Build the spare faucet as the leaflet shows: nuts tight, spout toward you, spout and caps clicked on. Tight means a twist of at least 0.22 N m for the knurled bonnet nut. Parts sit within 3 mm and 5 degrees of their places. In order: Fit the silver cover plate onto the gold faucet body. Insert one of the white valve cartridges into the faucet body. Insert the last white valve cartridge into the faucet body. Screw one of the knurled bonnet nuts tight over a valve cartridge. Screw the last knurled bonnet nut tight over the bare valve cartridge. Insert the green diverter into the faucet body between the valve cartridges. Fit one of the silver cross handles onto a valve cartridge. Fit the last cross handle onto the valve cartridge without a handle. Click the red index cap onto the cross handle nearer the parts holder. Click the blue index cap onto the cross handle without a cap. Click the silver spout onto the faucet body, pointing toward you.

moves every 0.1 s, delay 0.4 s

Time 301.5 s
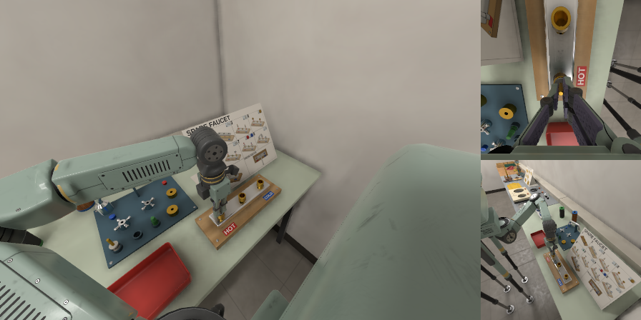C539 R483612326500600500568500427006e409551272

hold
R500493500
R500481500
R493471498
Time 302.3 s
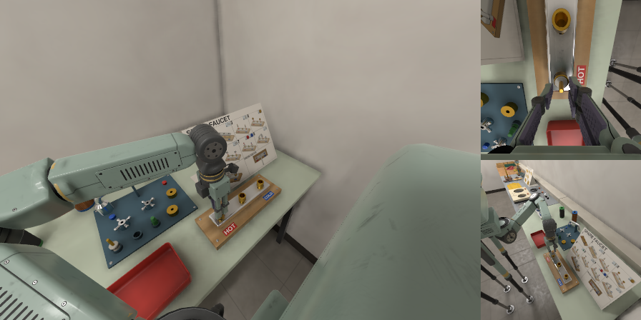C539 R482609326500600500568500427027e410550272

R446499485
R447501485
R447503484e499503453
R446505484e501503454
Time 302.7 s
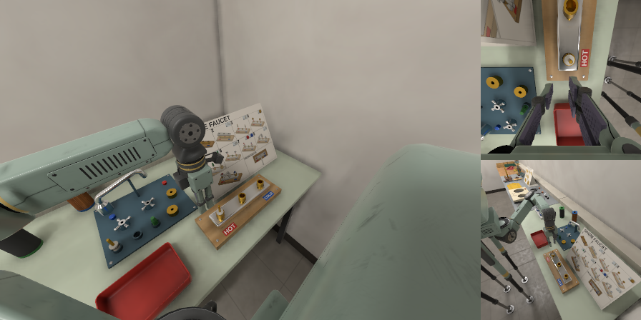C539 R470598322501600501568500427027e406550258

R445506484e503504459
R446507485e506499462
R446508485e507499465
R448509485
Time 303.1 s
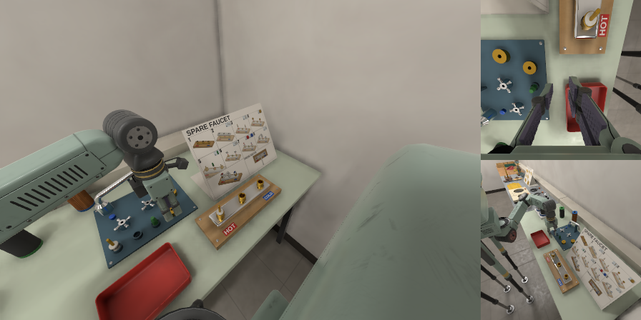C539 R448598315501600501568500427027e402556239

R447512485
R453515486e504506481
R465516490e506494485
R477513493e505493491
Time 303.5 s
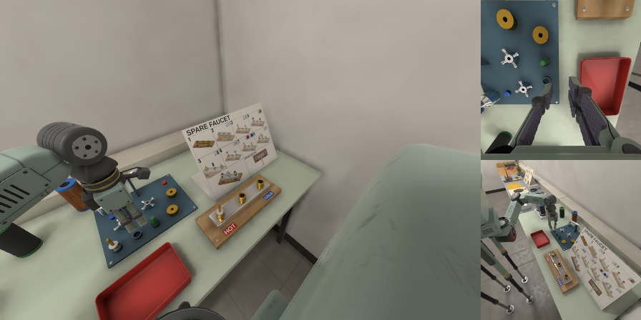C539 R425601309501600500568500427027e404556222

hold
R498502500500500501500
hold
R500500500
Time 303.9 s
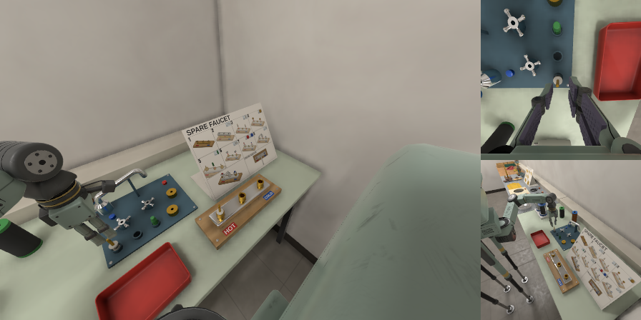C539 R406606303501600500568500427027e406559214

R500508500
R500523500
R500531500
R500529500
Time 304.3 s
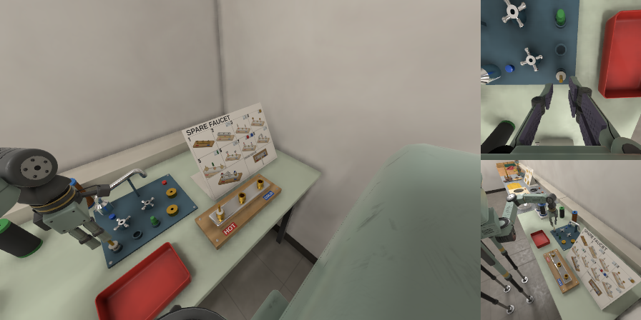C539 R404608302500600500568500427027e406558213

R500518500
R500508500
hold
hold
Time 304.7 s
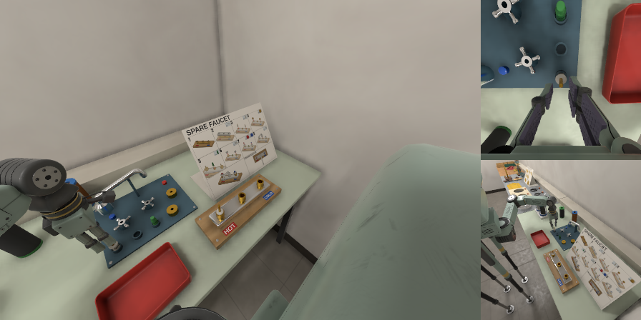C539 R404616302500600500568500427027e406562212

hold
R500500500500500500472
hold
hold
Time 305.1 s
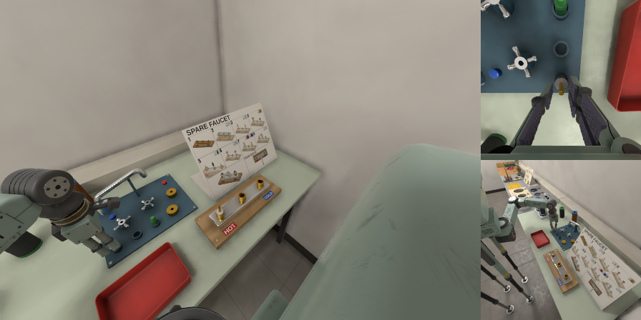C539 R403621302500600500568500427027e405564212

hold
hold
hold
hold
hold
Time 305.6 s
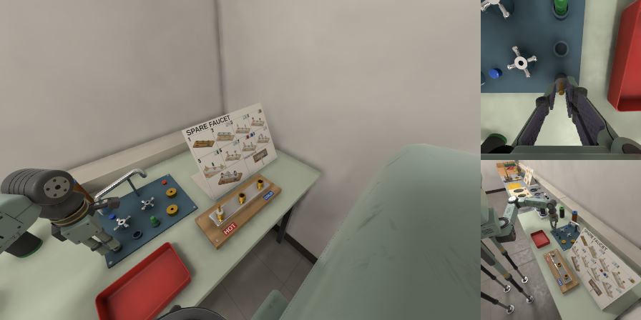C539 R403621302500600500568500427013e405564212

hold
hold
R500493500
R500481500
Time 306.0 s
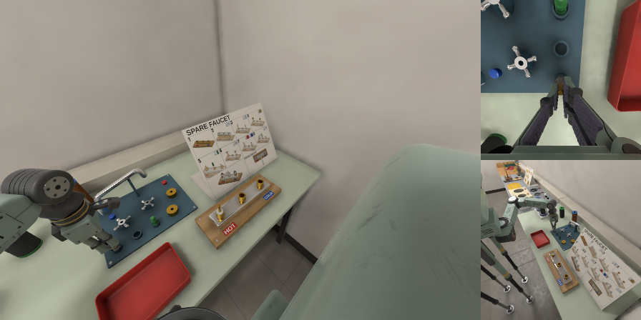C539 R404621302500600500568500427006e405564212

R508472504
R523469511
R537475518
R545481523
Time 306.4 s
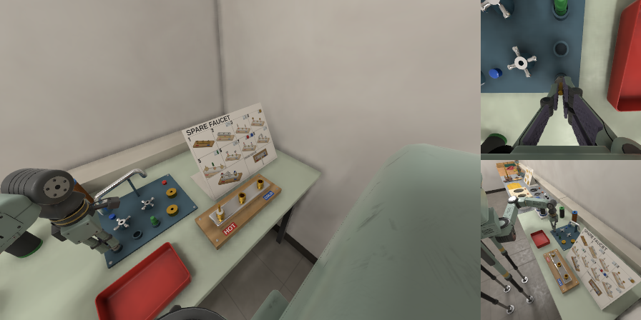C539 R404620302500600500568500427006e405564212

R548488524
R548491524
R550492524
R549492524
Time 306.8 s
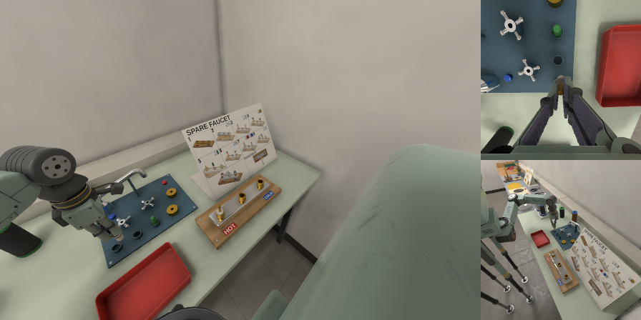C539 R412608306500600500568500427006e406557217

R548494524
R549495524e499502548
R549495524e501504550
R549496525e507497550
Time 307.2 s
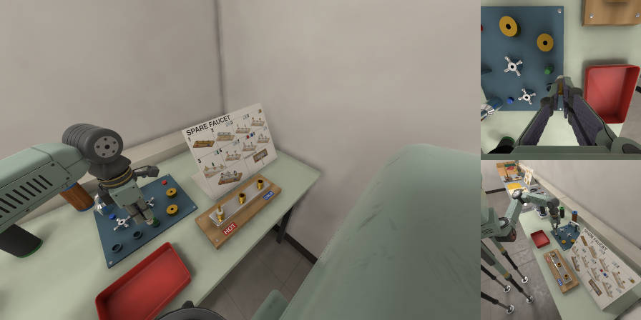C539 R432604317499600500568500427006e405550231

R549496525e511498552
R550496524e512505554
R550496525e517502553
R549497524
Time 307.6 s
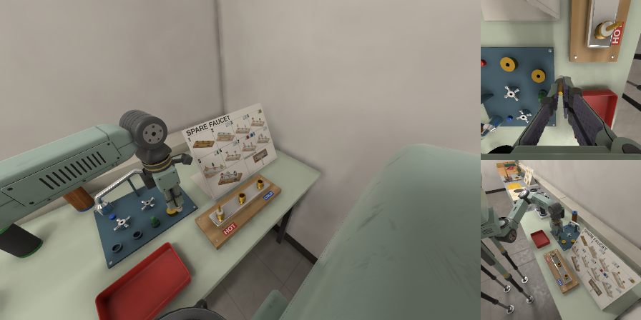C539 R453602327500600500568500427006e405548250

R550498525e525500550
R548498524e526508550
R548499524e529506546
R549500524
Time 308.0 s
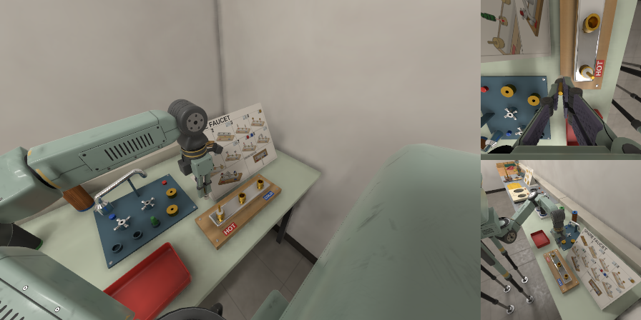C539 R473600337500600500568500427006e411548272

R551501525
R550502525
R544505522
R536508518
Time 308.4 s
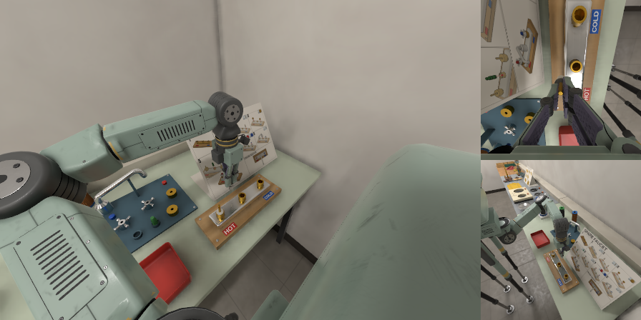C539 R493599347500600499568500427006e422548293

R522507512
R510504506
hold
hold
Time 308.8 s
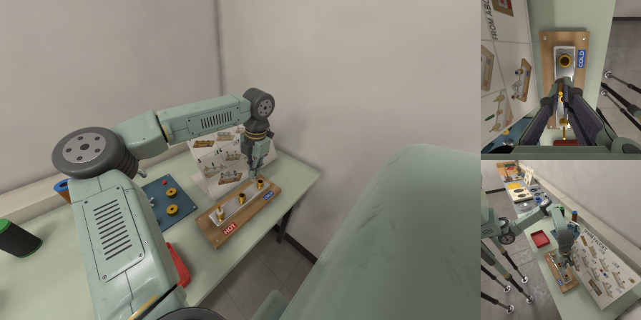C539 R514600357500600499568500427006e439547308

hold
R500500500
R500502500
R500506500
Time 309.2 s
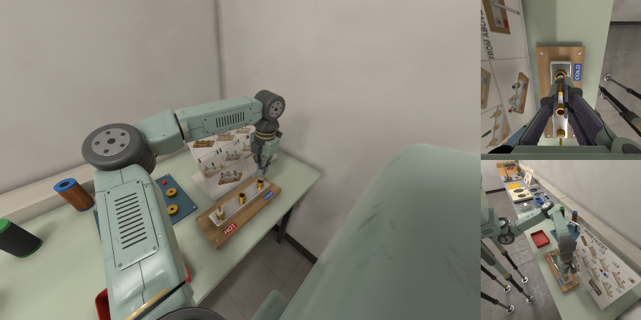C539 R520602360500600500568500427006e444548312

R500510501
R499512501
R500513500
R500515499
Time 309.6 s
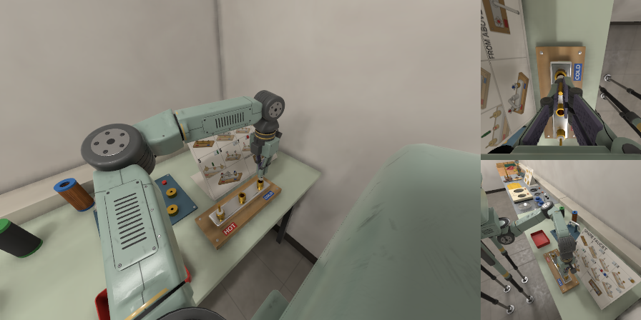C539 R520603360500600500568500427006e444548312

R500518500
R500519500
R500514500
R500504500
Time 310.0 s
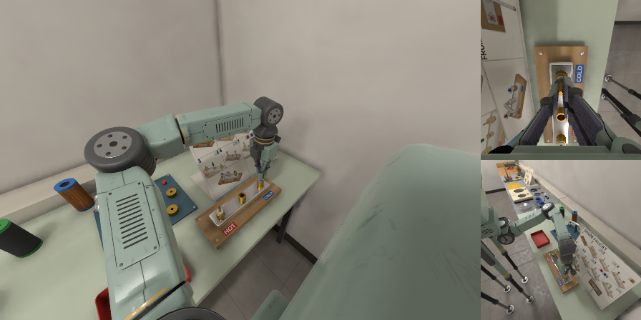C539 R520607361500600500568500427006e443550313

R500501500
hold
hold
R500501500500500500540
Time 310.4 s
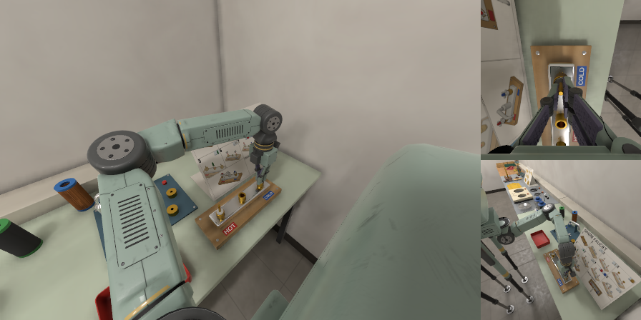C539 R520612361500600500568500427006e442552314

R500501500500500500540
R500500500500500500540
R500500500500500500540
R500500500500500500537
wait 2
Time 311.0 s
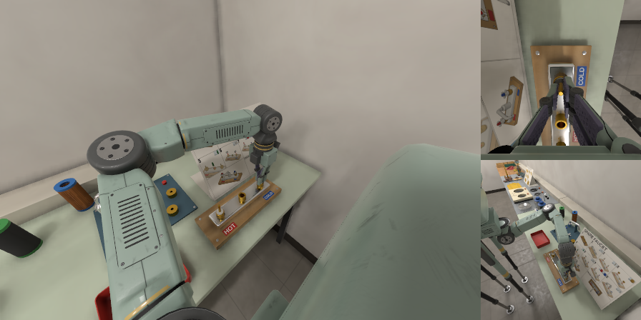C539 R520612360500600500568500427011e442552313

hold
hold
hold
R500492500
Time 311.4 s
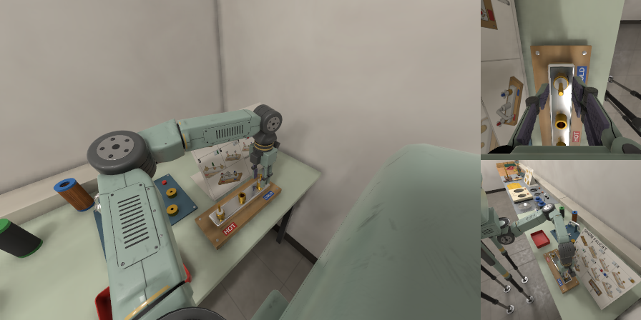C539 R520612360500600500568500427045e442552313

R500480500
R492470498500496500500
R478467494500490500500
R463475489500484500500
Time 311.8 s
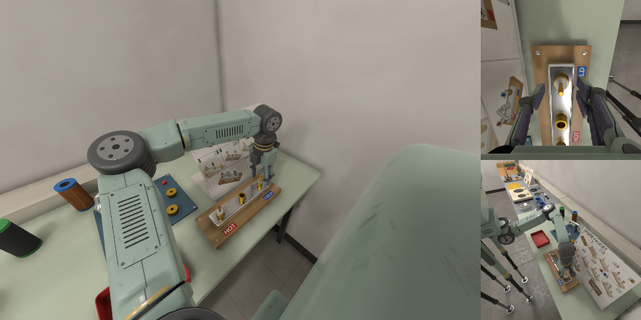C539 R520612360500600500568500427056e442552313

R452485484500480500500e464500471
R446495481499479500500e459512469
R445499480499478500500e460511464
R444502480499478500500e464505459
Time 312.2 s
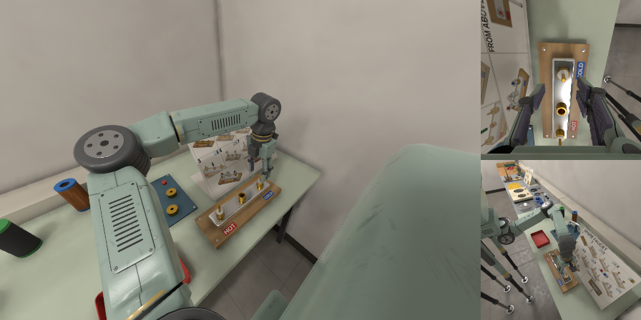C539 R516602359500600500573500431056e440547310

R445503481500478500500
R445506484499479501500
R445507488499479501500
R443508492499478500500
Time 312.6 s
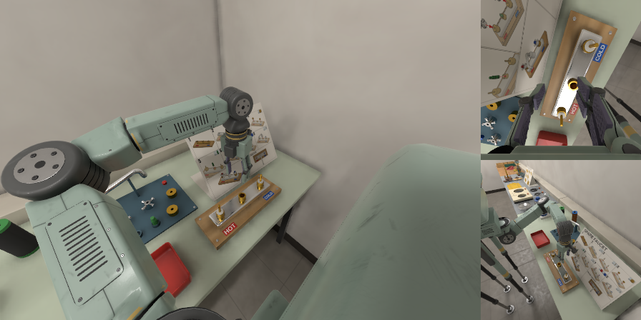C539 R495598352500600500590500456056e425549296

R442510497500478500500
R443512504500479501500
R445514512500479501500
R450516519500479500500
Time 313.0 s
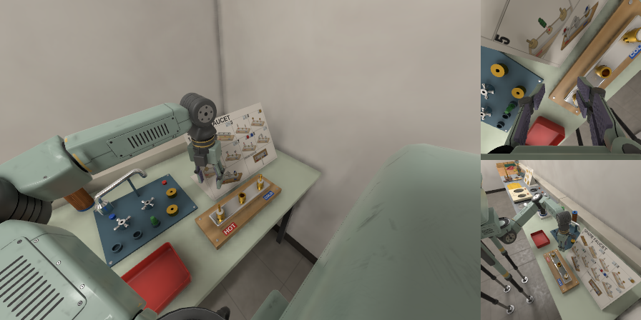C539 R472600345500600500599500485056e412550278

R452519525500479500500
R461522525500481501500
R472524521500483501500
R485519513500489501500
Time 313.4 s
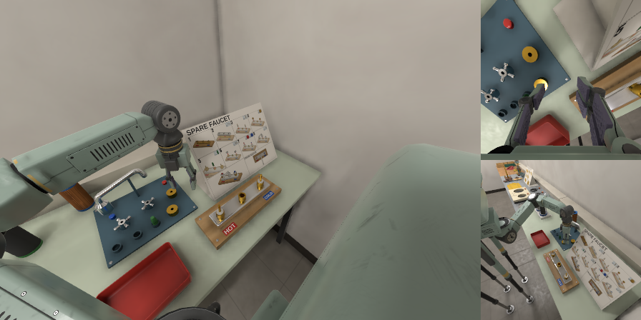C539 R448604346500600500599500516056e407552266

R494509506501495501500
R499503502
hold
hold
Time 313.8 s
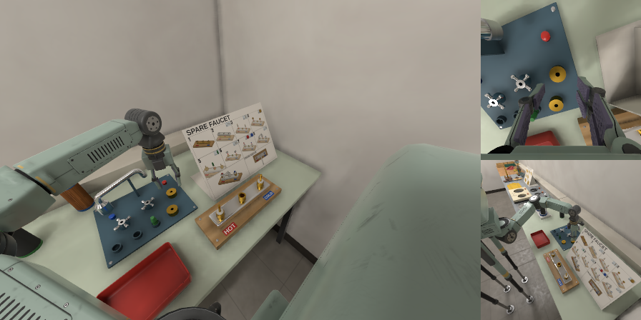C539 R432613355501600499590499543056e407556269

hold
R500516500
R500530499e495518499
R500532499
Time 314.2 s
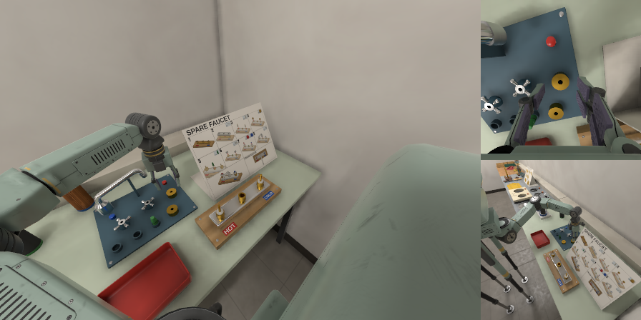C539 R430616357500600500588500547056e406557270

R500522499
R500510500
hold
R500500500
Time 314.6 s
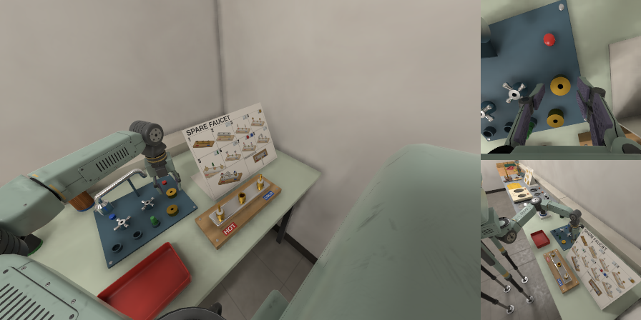C539 R430624357500600500588500547056e406561270

hold
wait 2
R500500500500500500472
hold
hold
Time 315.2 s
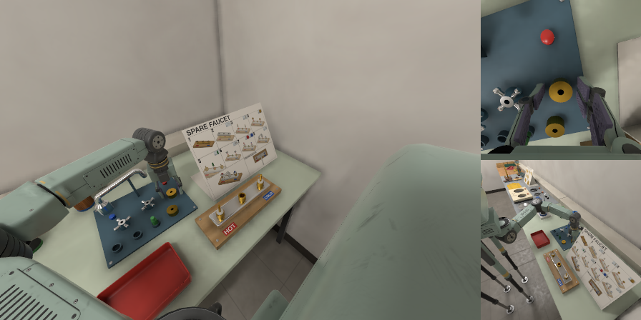C539 R430628357500600500588500547056e405564270

hold
hold
hold
hold
hold
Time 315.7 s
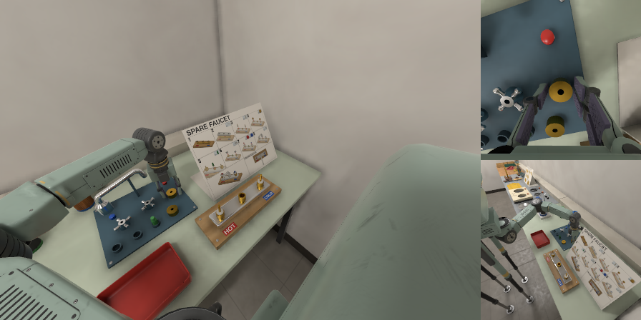C539 R430628357500600500588500547042e405564270

R500494500
R501483500500498500500
R506470497500492500500
R514461492500485500500
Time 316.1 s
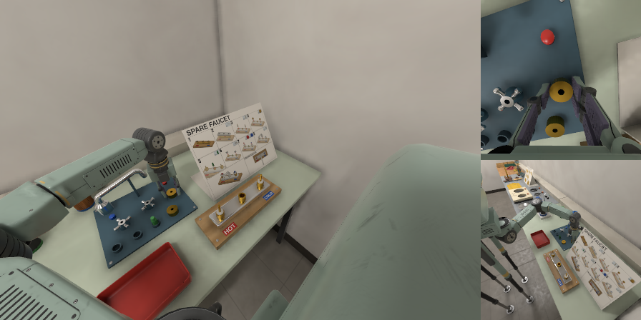C539 R430628357500600500588500547037e405564270

R524461486500481500500
R532466482499479500500
R538472479499479500500
R541477478499478499500e504487497
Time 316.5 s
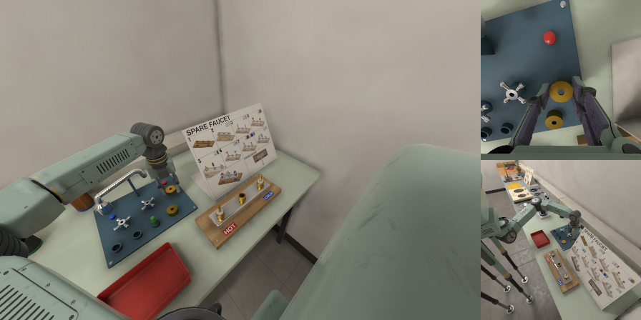C539 R431621356500600500586500551037e406560269

R542481477500479499500e501496499
R542485476500479499500e502495500
R544487475499479500500e502498505
R544490476499479499500e504496507
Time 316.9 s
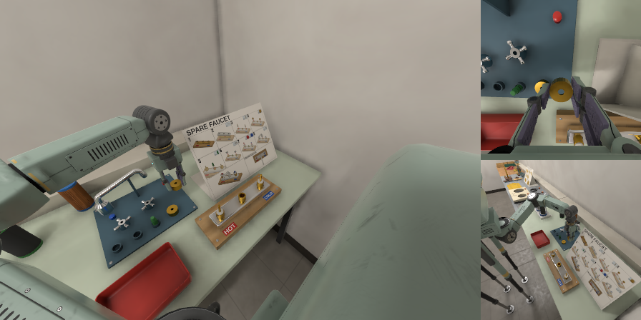C539 R443607349499600500568500574037e408550266

R545493476499478499500e504498510
R545496475500478499500e506498513
R541501478500481499500e507495512
R531507483499484500500e506496511
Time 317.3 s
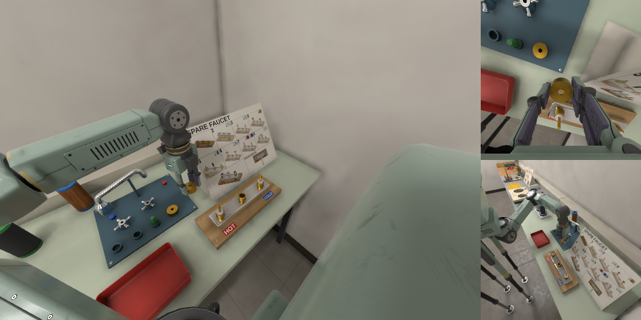C539 R460600340499600501542500591037e409547266

R521508488499489499500e503502510
R509505495500495499500e500505505
hold
hold
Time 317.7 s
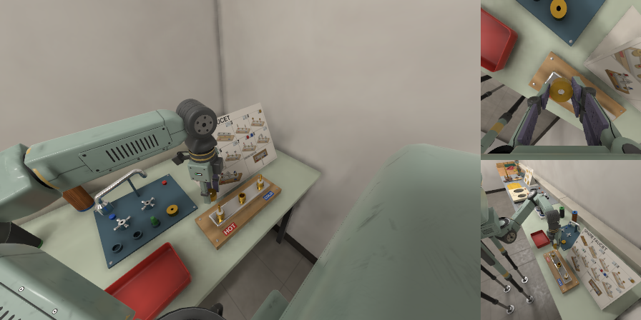C539 R479598330499600501514499599037e411545270

hold
R498501499
R497503498
R498510498
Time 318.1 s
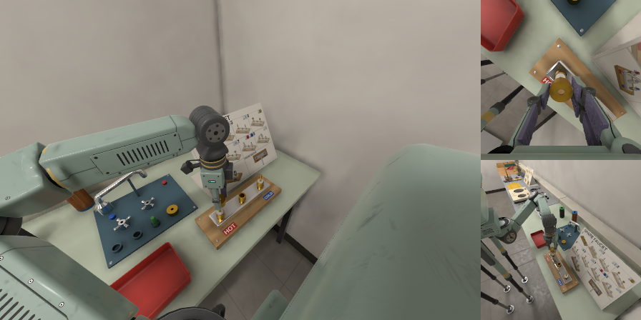C539 R484600327500600500504500600037e412546273

R500516499
R500519500
R500518501
R500517500
